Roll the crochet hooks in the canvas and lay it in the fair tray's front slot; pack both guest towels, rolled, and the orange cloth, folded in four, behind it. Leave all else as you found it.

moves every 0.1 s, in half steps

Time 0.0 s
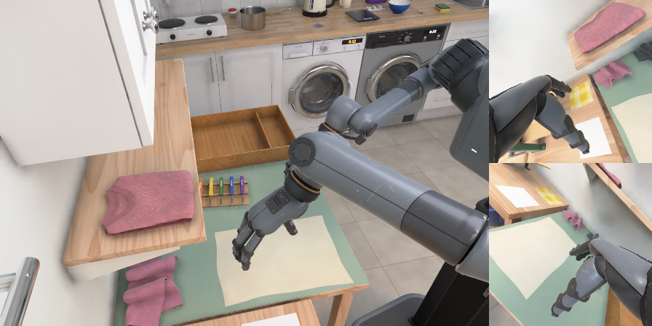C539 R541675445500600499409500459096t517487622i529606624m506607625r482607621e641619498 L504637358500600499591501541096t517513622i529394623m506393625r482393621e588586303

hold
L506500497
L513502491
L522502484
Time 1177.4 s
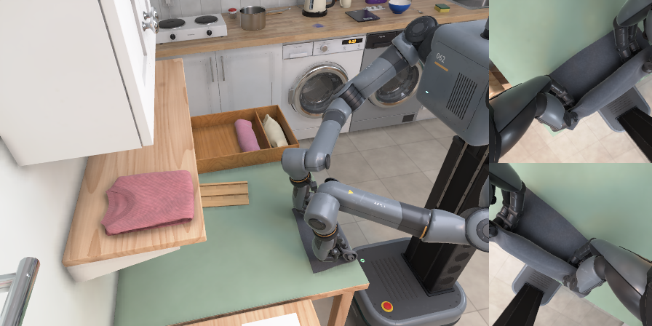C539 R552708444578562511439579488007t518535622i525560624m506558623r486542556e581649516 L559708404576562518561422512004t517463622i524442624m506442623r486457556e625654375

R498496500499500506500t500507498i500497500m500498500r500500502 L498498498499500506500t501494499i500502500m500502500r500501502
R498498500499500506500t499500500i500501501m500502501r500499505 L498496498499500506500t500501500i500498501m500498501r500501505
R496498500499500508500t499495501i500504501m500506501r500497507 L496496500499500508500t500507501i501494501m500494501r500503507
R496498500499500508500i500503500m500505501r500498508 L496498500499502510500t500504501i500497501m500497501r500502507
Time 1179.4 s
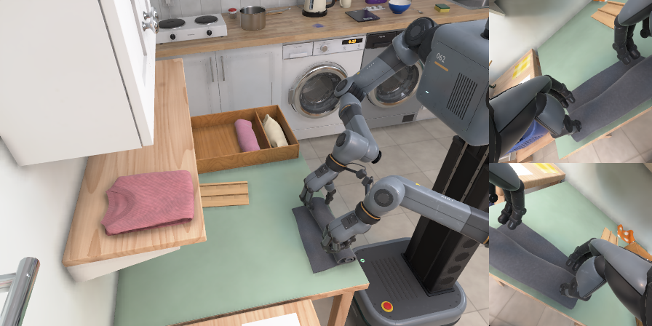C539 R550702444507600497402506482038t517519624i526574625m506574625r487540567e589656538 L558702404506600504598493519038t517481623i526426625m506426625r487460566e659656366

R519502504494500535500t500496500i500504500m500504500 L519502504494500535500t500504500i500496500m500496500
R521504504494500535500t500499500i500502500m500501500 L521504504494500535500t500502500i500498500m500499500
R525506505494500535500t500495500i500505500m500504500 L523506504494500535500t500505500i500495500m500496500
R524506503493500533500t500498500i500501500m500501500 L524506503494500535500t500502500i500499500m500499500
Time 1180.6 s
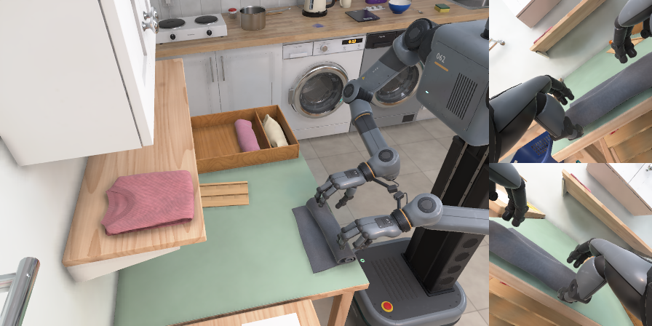C539 R559704445456589488412455484056t516511624i527583625m506583625r487540567e598661544 L567705406455589495588545516056t516489623i527417625m506417625r487460566e693659383

R500500500
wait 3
R500502500t501499500i500501500m500501500 L500502500m500499500
R498504500500500498500t501498500i500502500m500502500 L500504500t500502500i500499500m500498500
R496506500500500496500t500497500i500503500m500503500 L498506500502500498500
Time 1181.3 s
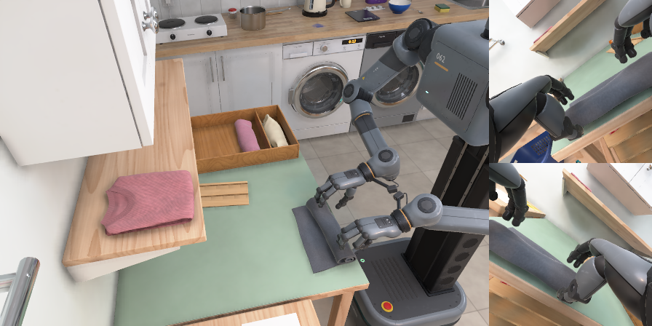C539 R559705445457590488412456484057t517510624i527584625m506584625r487540567e598661544 L567705406455589495588545517057t516490623i527417625m506417625r487460566e693659383

R496508500500500496500 L498508500t500502500i500498500m500498500
R496510498501498494500t500496500i500504500m500504500 L500510500500500498500t500502500i500498500m500498500
R494512499501498492500t500497500i500502500m500502500 L500512500502500496500t500502500i500497500m500498500
R494512501501500492500t500494500i501505500m500505500 L500514500502500496500t500502500m500498500
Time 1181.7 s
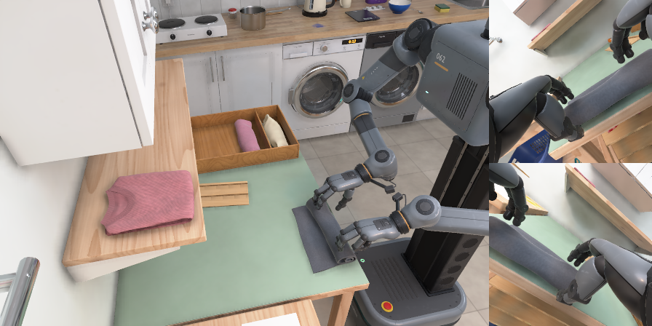C539 R558707445461591488410460483065t517506624i527587625m506588625r487540567e598661544 L567707406457590496589543517061t516492623i527414625m506414625r487460566e692660383

R498514500501500494500t500496500 L500514498502500496500
R500514498 L500514500m500499500
R500514500 L500514500
R500514502 L500514500
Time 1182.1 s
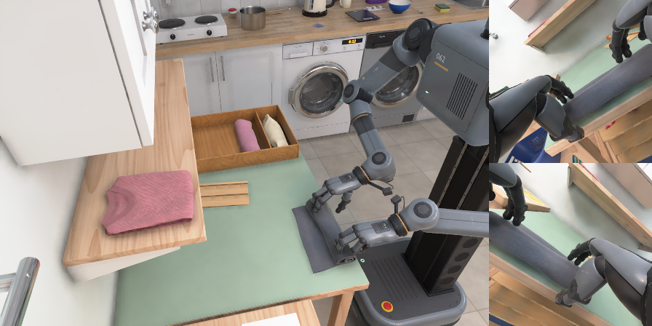C539 R558710445464593489409462482072t517502624i528591625m506591625r487540567e598661544 L567710405459591496590541517064t516493623i527413625m506413625r487460566e692660383

R500514500 L500514500
R500514500 L500512500
R500512500 L500512500
R500508500 L500510500
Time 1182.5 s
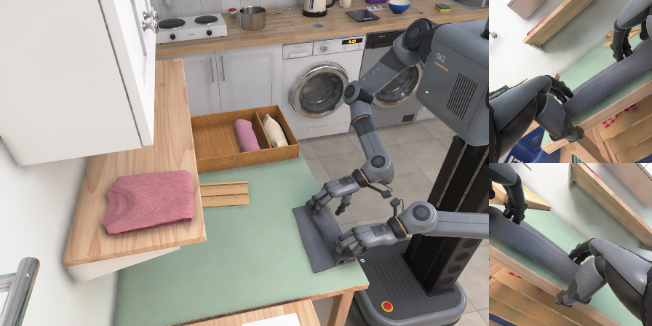C539 R558713445464593489409462482073t517502624i528591625m506592625r487540567e599662543 L567713405459591496590541517064t516493623i527413625m506412624r487460566e692661385

R500506500 L500506500
hold
hold
hold
R500500500500500498500
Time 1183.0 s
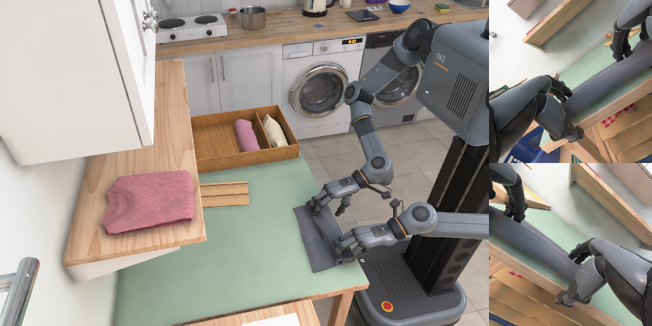C539 R558714445464593489409462482073t517502624i528591625m506592625r487540567e599662543 L567714405459591496589541517064t516493623i527413625m506412624r487460566e692662386

L500502500
R500500500m500499500
R500500500502502498500t500501500 L500504500m500501500
Ri500499500 L502504500500500498500m500502500
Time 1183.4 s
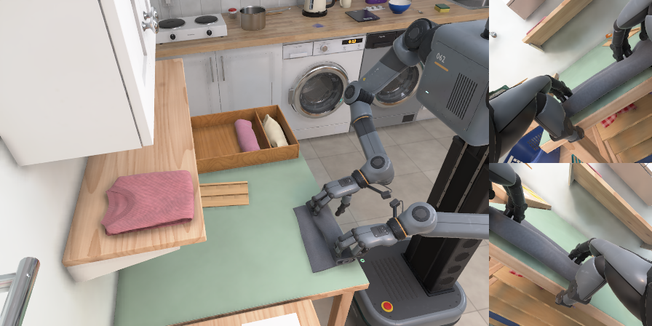C539 R558714445465593490408464483073t517502624i528591625m506592625r487540567e599662543 L567714405459591496589541517064t516493623i527413625m506412624r487460566e692662386

R500502500500500498500t500502500i500498500m500497500 Lt501499500i500501499m500503500
R502502500500500500500t500503500i500499500m500498500 L502502502498500502500t501496500i500500499m500502500
R504502500500500504500t500507500i500497500m500496499r500500498 L502502502499500506500t501492500i500502500m500504500r500499498e510502515
R506500501499500506500t500503500i500496500m500496500r500500501 L506502501499500508500t500499500m500501500r500500501e514502523
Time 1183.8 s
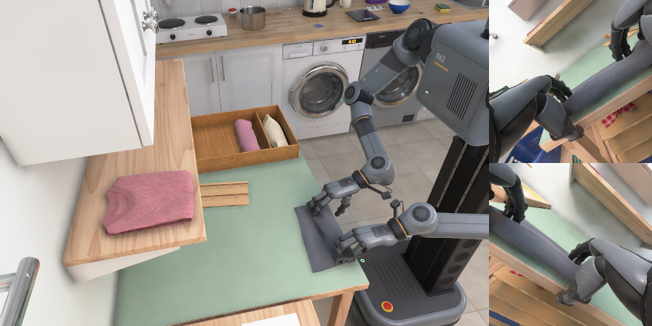C539 R558714445464593490409463483067t517506624i527590625m506590625r487540566e600662543 L567714406457590495589543517060t517490624i527414624m506413624r487460566e693662387

R506500501499500508500t500503500i500498500m500497500r500501500 L506502499499500510500t500496500i500505500m500503500r500499500e517502528
R506502501499500508500i500499500r500500501 L506502499499500510500t499500500i500502500r500500501
R508502501499500508500t500504500i500495500m500495500 L506502501497500508500t500499500m500501500
R508502501499500508500 L506502501499500508500t500494500i500502500m500503500r500500499
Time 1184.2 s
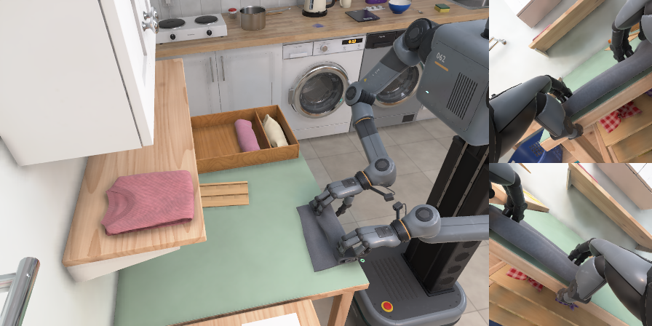C539 R560714445459590489411457483060t517509624i527586625m506586625r487540567e601663543 L568714406451587494585549516056t517488624i527416625m506414624r487459566e696662394

R508502501497500508500t500504500i500495500m500495500 L508502501499500510500t500497500i500505500m500505500r500500501
R508500501497500508500t500499500i500499500m500499500e498500500 L508500501499500510500r500500501
R510500503499500508500t500504500i500498500m500498500r500500499 L508502501499500508500t500499500i500505500m500505500e509498505
R508502503499500508500t500501500i500498500m500498500r500501500 L506504501497500508500m500505500e503494488
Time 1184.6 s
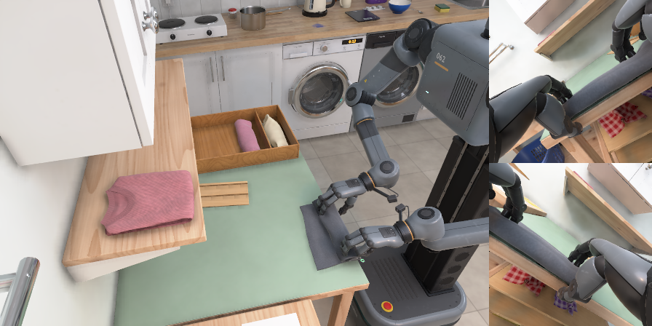C539 R561714446453587487414451484054t517512624i527583625m506582625r487540567e601663543 L570715406445583493582555516048t517484624i526421625m506419624r487459567e699662398

R508502501499500508500t500504500i500495500m500495500r500500501 L506504501497500510500t500497500i500504500m500505500
R508502501497500512500t500504500i500495500m500495500r500500501 L506502501497500512500t500501500i500501500m500501500
R508502501498500516500t500504500i500495500m500495500 L506502501497500514500t500496500i500502500m500501500r500500499
R508502501496500519500t500504500i500496500m500496500 L506502503498500516500t500499500i500502500m500502500r500501500
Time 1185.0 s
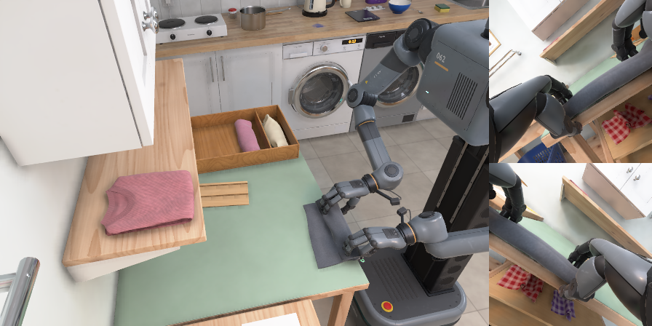C539 R563715446445582486419443485044t517516624i526577625m506577625r487540567e602664542 L571715406438578491576563514044t517483624i526424625m506422624r487459567e698660389

R508504501496500519500i500498500m500498500r500500499 L508502503498500518500t500498500i500501500m500501500
R508504501496500519500t500501500i500498500m500498500 L506502501498500518500t500494499i500504499m500504499r500500499
R508502501496500519500 L506504501498502516500t500497500i500504500m500504500r500499500
R508504501498500518500t500504499i500497499m500497499 L506502501496502517500m500504500
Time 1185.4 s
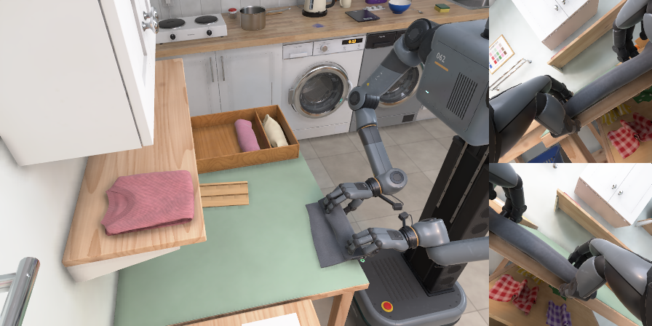C539 R564715446434573484428432487039t517519624i526575625m506575625r487540566e604665540 L572715406428568490567573513035t517478623i526427624m506425624r487460566e694658383

R508504501498500518500t500509498i500495499m500495498r500500497 L506504501496500517500t500499501i500502501m500504501
R508504501496500519500t501513498i499493499m500493498 L506504501498500516500t500498500i500501500m500501500
R508504501496500519500r500500497 L506504501498500516500t500493499i500504499m500503499r500500498
R506502501496500517500t500508499i500495500m500496500r500500497 L506502501497500514500t500499500i500502500m500501500r500501500
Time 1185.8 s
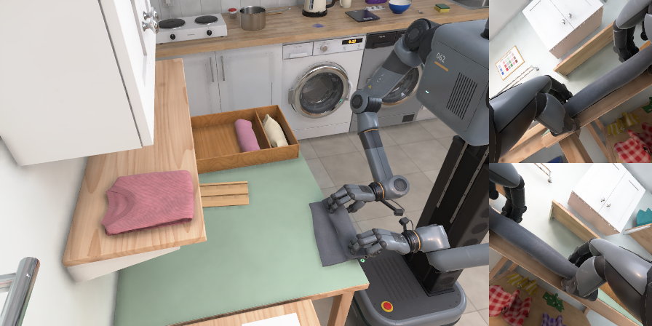C539 R566715446424562482439422489022t518530622i525568624m506568623r487540563e605667537 L573716407419558488557581511030t517476623i526429625m506428624r487459566e691659381

R504502502497500514500t500506499i500496500m500496500r500500497 L504502502497500512500t500496500i500503500m500503500r500500499
R504502502497500512500t500505499i500495499m500495500r500500497 L504504502497500510500t500501500i500501500m500501500r500500501
R504502502499500510500t500505499i500495499m500495499r500500497 L504502502499500508500t500498500i500502500
R502502502499500506500 L502502500499500506500t500494499i500504499m500503499r500500499
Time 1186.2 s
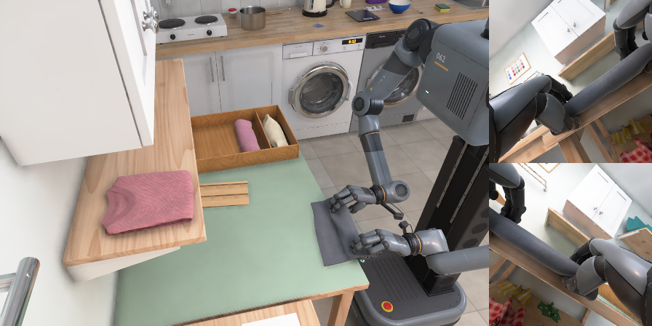C539 R566715446418554481447416490013t517535621i525564624m506564623r487540559e606668535 L574716407415551487550586510027t517474623i526431625m506429624r487460566e689660381

R502502500498500504500t500500501i500498500m500498500r500501498 L500500500499500506500t500492498m500504499r500500497e499506508
Rt500498501 Lt500495499
Rt500497501i500499500m500499501r500502499 Lt500499500m500501500r500500497
Rr500501501 Lt500502500i500501500r500500497
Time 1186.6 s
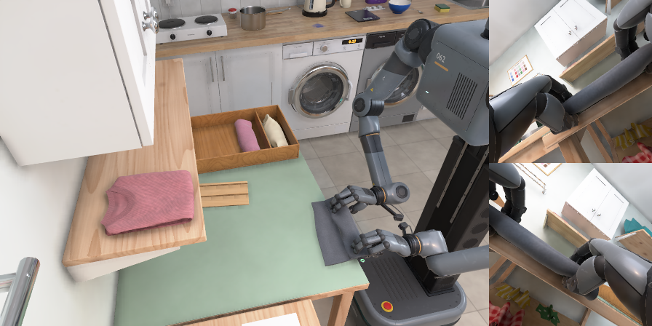C539 R567716446417552481448415491014t517533622i525564624m506563624r487542557e607668534 L574716407414549487548587509019t517468622i525433624m506432624r487459563e689661382

Rt500498501r500500502 Lt500502500
Rr500499503 Lr500500499
Rt500499500m500501500r500499504 Lt500501500r500500501
Li500500501r500500502
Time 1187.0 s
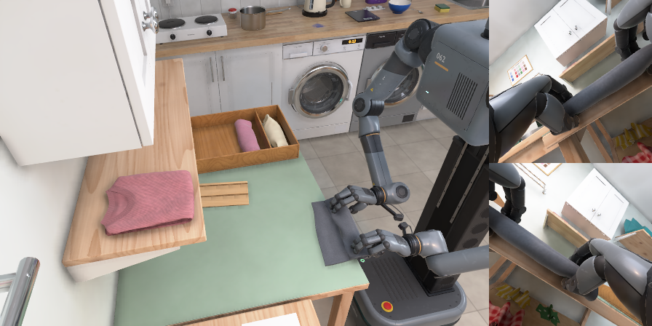C539 R567716446417552481448415491017t517530623i525564624m506563624r487541561e607668534 L574716407414549487548587509022t517471623i525434624m506431624r487459561e689661382

Ri500500501r500499502 Lt500498500i500501500m500501500
R500500500500500502500t500499501i500501501r500499503 Lt501493499i500504499m500503499r500499500
R500500500500500504500t500500501r500499504 L500500500t501489498i500506499m500505499r500500497
Rt500506499i500498499m500497499r500500502 Li500505499m500505499r500500497
